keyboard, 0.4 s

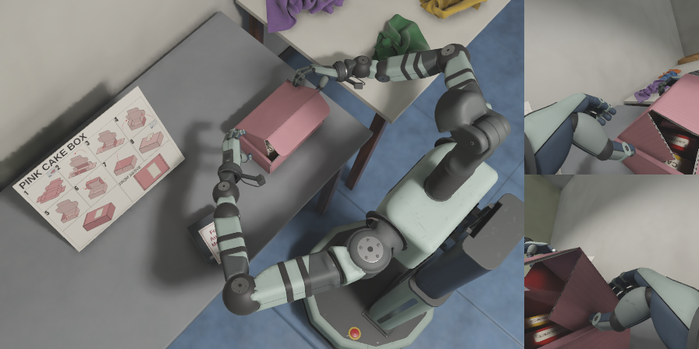R 156 1476 885, -67 43 -60, -71 -60 36, 47, tips 15 10 105, 18 70 105, 3 71 105, -11 70 102. L -20 1413 668, 40 72 57, 34 46 -82, 53, tips 12 -5 104, 18 -71 106, 3 -70 106, -11 -70 103. Base. Camera 1585, 2 93 38, 100 -2 0

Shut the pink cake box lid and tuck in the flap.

R> z5 thumb -2 -2 0 index 0 1 1 ring 0 1 0 L> d36 r38 s15 k19 q8 j16 z28 thumb 0 11 -1 index 0 -12 -1 middle 0 -14 0 ring 0 -13 -1
